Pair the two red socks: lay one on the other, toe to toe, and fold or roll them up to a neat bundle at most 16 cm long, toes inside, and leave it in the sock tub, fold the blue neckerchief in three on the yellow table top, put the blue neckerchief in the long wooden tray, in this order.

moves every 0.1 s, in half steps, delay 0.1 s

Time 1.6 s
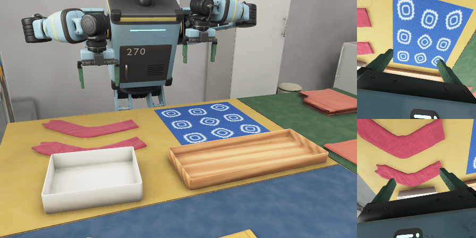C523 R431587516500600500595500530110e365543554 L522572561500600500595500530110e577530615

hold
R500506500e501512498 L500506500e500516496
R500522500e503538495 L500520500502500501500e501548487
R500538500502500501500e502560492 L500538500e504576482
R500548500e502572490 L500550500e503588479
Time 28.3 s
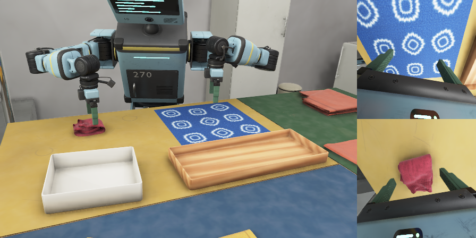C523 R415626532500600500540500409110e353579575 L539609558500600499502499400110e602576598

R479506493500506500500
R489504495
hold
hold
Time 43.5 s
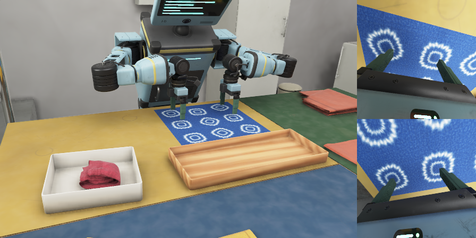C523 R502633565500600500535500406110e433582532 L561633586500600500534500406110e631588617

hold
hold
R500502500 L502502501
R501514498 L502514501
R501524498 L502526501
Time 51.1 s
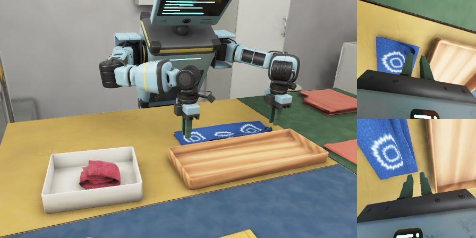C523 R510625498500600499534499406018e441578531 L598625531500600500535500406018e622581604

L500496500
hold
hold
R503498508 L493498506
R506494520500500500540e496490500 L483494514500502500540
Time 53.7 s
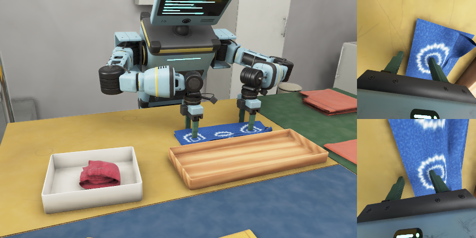C523 R516638528500600499532499405063e439585532 L575638549499600499532499405064e625590608

R502508496 L502510496
R503508495504500502489 L502508492504500502482
R502508492 L503508493
R502508492504500502491 L503508493504500502492
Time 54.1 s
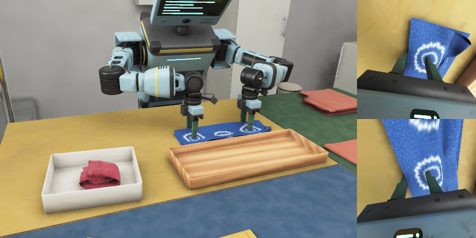C523 R516638527500600499532499405045e440585532 L575638547500600499532499405045e624590608

R503508488 L503508488
R503508488502500501491 L503508488502500501490
R503508488 L505508489
R502508490502500501491 L504506491502500501492
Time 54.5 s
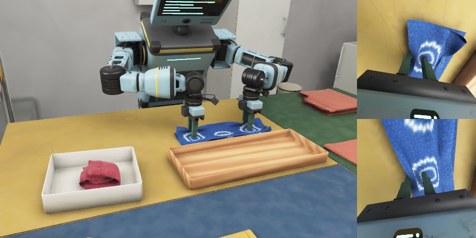C523 R517638525500600500532500405027e440585532 L576638545499600499532500405027e623590607

R503506488 L505508489
R502508490501500503492 L505508489503500499491
R503508488 L505506489
R503506488502500501495 L502506490502500501495
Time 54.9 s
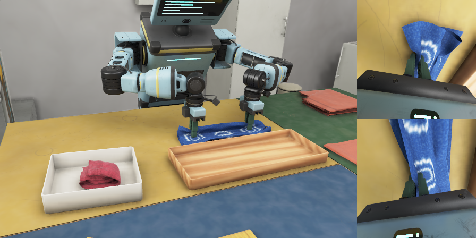C523 R518638523500600500532500405010e442585532 L577638543500600500532500405010e623590606

R503508488500500500495 L503508488500500500495
R502508490 L505508489
R502508492 L503508493
hold
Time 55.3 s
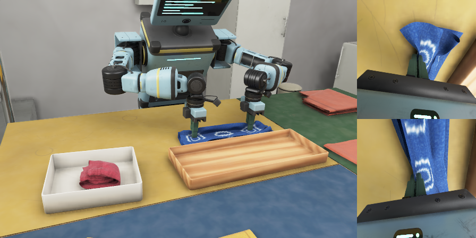C523 R518638521500600500532500405002e442584532 L577638541500600500532500405002e622590605

hold
hold
R500498496502500501500 L502498496
R502488492 L503488493
R504466486 L507466485
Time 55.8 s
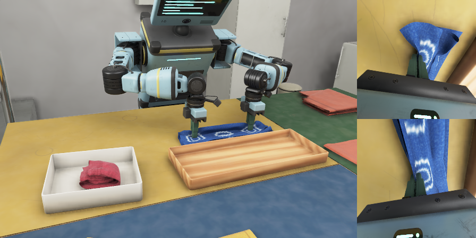C523 R519637520500600501532501405002e443584532 L577637541500600500532500405002e622589604

R507446481 L507446481
R511434472 L509434471500500500500
R513432462 L513432462
R515426454 L516426455
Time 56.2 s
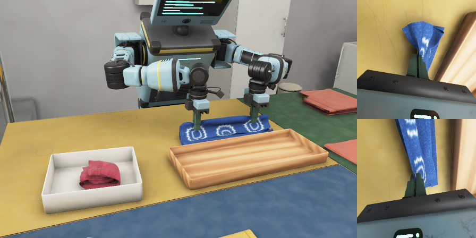C523 R520626515500600501532501405002e445579532 L579626536500600500532500405002e620585601

R516424452 L516424452
R516424455 L514424456e468444470
R514432460 L514430460e471434478
R509448471 L512446470e476448485
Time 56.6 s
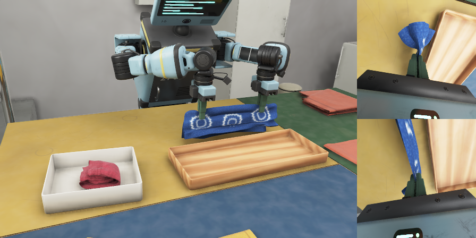C523 R524610505500600501532501405002e453570533 L582610526499600501532501405002e614575595

R507468481 L507466481498498499500
R504486491 L502486490
hold
R500500500 L500500500
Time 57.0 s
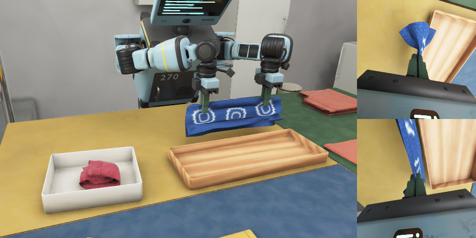C523 R525604502500600501532501405002e458566534 L584603522500600500533500406002e610567593

hold
hold
R500500500500498500500
hold
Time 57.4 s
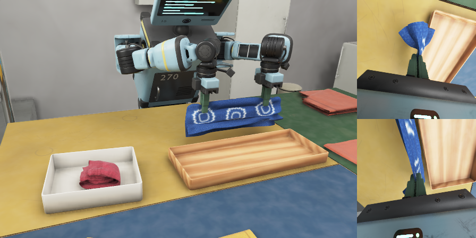C523 R525603502500600501532501405002e457566534 L584603522500600500533500406002e610567593

hold
hold
hold
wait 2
R502498486 L501498487
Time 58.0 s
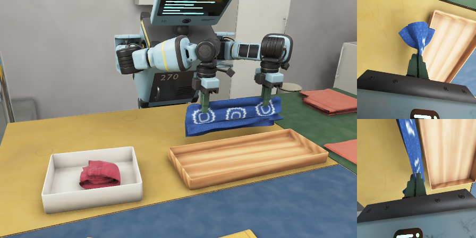C523 R525603502500600501533501406002e457566534 L584603522500600500533500406002e610567593

R503496469498500499500 L503496470
R507494446496500498500 L503494446498500499500
R511492428495498497500 L504490429496498498500
R513496420488498497500 L507492422489498495500
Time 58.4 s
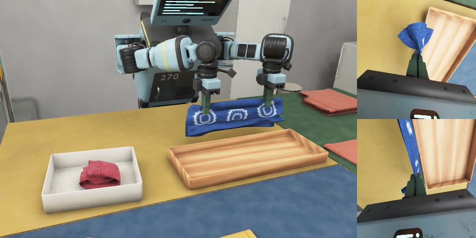C523 R526603495500600500533500406002e462564535 L584603516500600500533500406002e604566589

R516500417480498495500 L514498418481498493500
R522506418471498491500 L521506417472500489500
R526512420462498487500 L526512420463500485500
R528518420458500485500 L528518420457500483500
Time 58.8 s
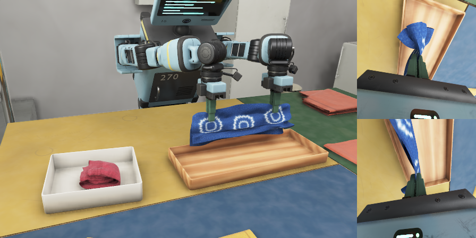C523 R530603476506598483534482408002e474564539 L588603497505599484533483407002e588565581

R529518423458500485500 L527520422457500484500
R527524433463500485500 L525526432462500487500e519522507
R521534446468500488500 L521532446467500489500
R511544466479500493500 L511540466479500493500
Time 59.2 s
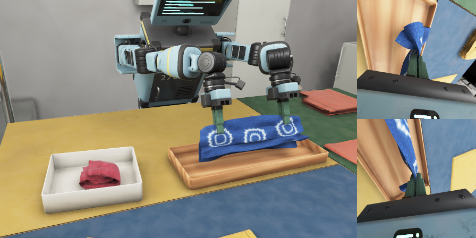C523 R535608461515589457531454417002e472569538 L593608482516589458530455416002e592569582

R506546487 L504548486
R499550506503500499500 L499552506502500501500
R493550519510500502500 L493552519511500505500
R488550530517498506500 L488550530517500506500
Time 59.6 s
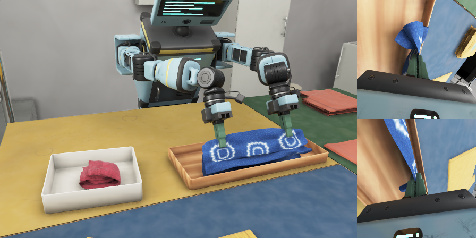C523 R536617458517586452530449419002e470573537 L594617480517586453530450419002e593574582

R486548535519500507500 L486548535519500507500
R489548534519500507500 L489546534519500507500
R490546531516500508516 L488544530516500508516
R491536524515500507500 L492538523513500506500
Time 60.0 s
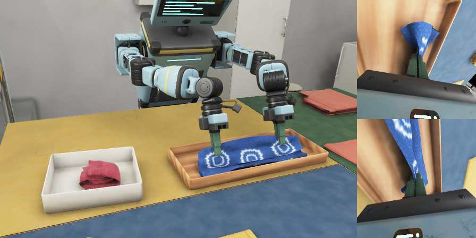C523 R534627465513592464532462413002e469577536 L591627487513593465532462413002e594578583

R493528519512500503500 L494528517512500503500
R494516513508500502500 L496518514508500502500
R491508509505500503500 L498510514505500503500
R485504513509500504500 L504504520509500504500
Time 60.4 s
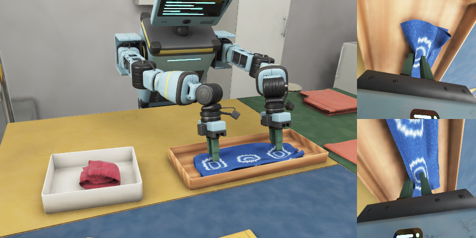C523 R532634470510596472533471410018e469580536 L590634491510596473533471410018e595581583

R476504518514500504500 L509502528514500504500
R462502516515500505500 L516500536515500505500
R454500514515500505500 L525500540515500507500e527494513
R449498510513500506500 L534498542515500507500e530490516
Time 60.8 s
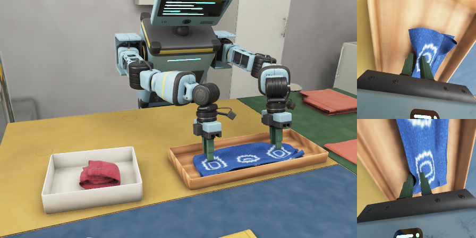C523 R526634473507598482534481408018e464580535 L592634498507598482533481408018e598581585

R448494507513500506500 L537494539514500504500
R454480503509500504500 L532482530510500502500
R470464499505500503500 L522464519505500503500
R483448499 L516448509
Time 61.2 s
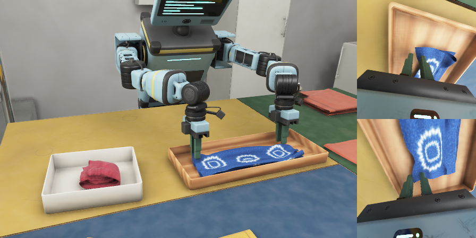C523 R516632474504599489535488407018e458579533 L599632504504599490534489407018e603579587

R491440496 L510440502500500500500
R495448496 L504448500
R499466497 L501464498
R500482500498500499500 L500484500
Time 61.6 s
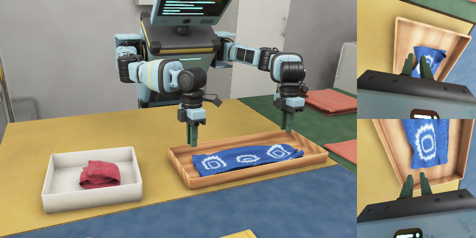C523 R514621473503599490535489407018e458573533 L601621506503599490534490406018e604574588

hold
hold
hold
R494494513502500501540 L496494514500500500540
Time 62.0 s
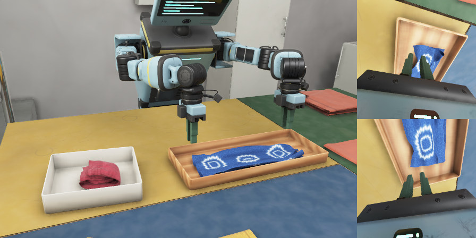C523 R514619473504599489535488407018e457572533 L601619506503599490534490406018e603573588

R487486529504500502540 L490486531502500501540
R475472554506500501540 L485472557504500502540
R467462575508500502540 L477462579505500503540e560486546
R460456587507500503540 L472458593507500503540e559482549
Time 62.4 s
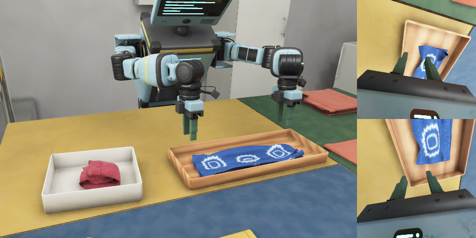C523 R511616480503600492535491407055e450571532 L599616512503600491534491406050e610572592

R460454592507500503540 L471456597509500504540e551484548
R458458591510500502500 L472460595509500504532e543488544
R461460584510500502500 L473460587507500503500e537478544
R471468564507500503500e462482507 L480468568505500503500e526470534
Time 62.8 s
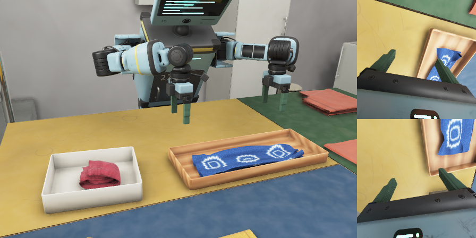C523 R503606499501600497535496406110e434568532 L593606532501600496534496406107e622569604

R481480542505500503500e476476509 L486478544505500503500e514478522
R491490520 L493490519e505490509
Le500498500
hold
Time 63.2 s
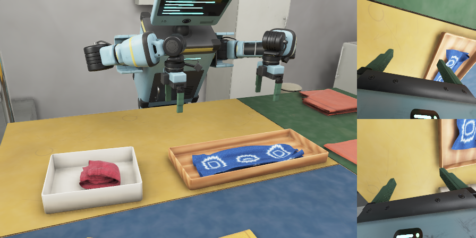C523 R498601508500600500535500406110e427564534 L590601542500600499534499406110e625565609

L500500500
hold
hold
hold
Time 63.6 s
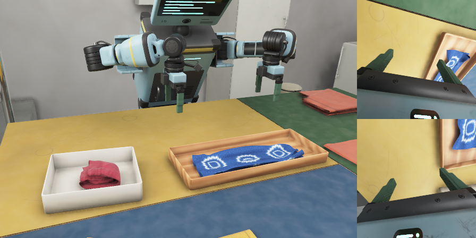C523 R498601508500600500535500406110e427564534 L590601542500600499534499406110e625565609

hold
hold
hold
hold
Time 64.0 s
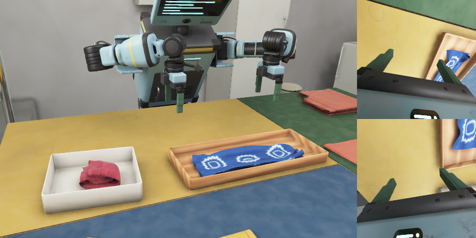C523 R498601508500600500535500406110e427564534 L590601542500600499534499406110e625565609

done
